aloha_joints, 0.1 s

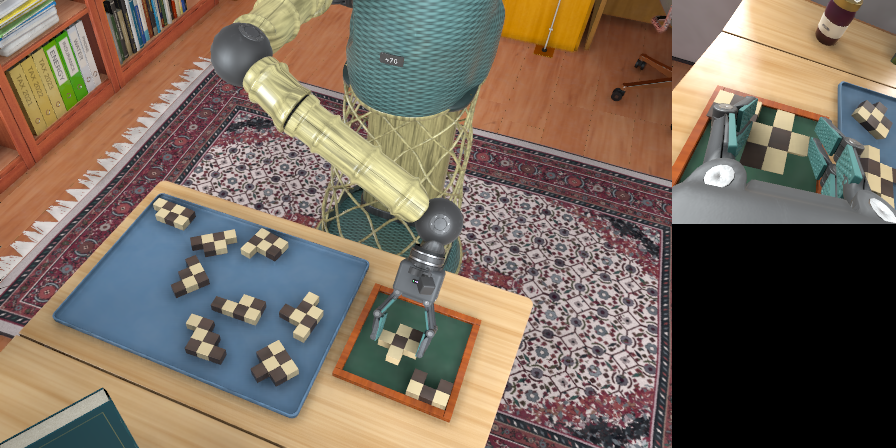R joints 99 0 66 86 57 70 100, 842 243 93, 67 -3 -74, -3 -100 1, 76. Torso joints 632. Camera 1443 337 1057, -63 -24 -74, -37 93 2
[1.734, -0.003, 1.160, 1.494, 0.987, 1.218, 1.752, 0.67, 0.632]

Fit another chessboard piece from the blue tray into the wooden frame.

[1.718, -0.082, 1.171, 1.405, 1.001, 1.220, 1.736, 0.59, 0.632]
